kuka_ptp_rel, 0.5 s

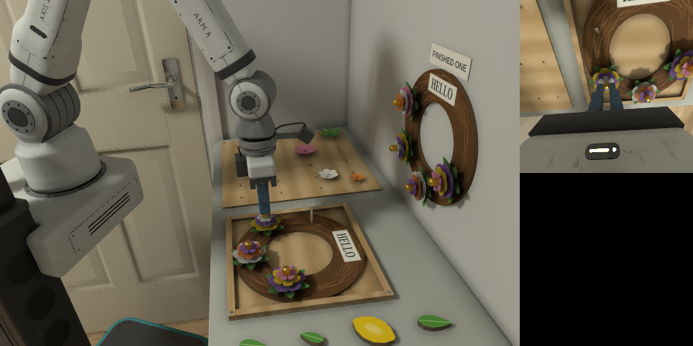R joints 83 29 124 0 27 -17, 113 -428 66, 0 -1 -100, -91 -41 0, 11. Torso joints 526. Base. Camera -473 -663 499, 81 33 -50, 33 -94 -8

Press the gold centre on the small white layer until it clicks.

PTP_REL {A1 0.01, A2 0.41, A3 0.02, A4 -0.01, A5 -0.43, A6 0.00}
GRIP(0.0)
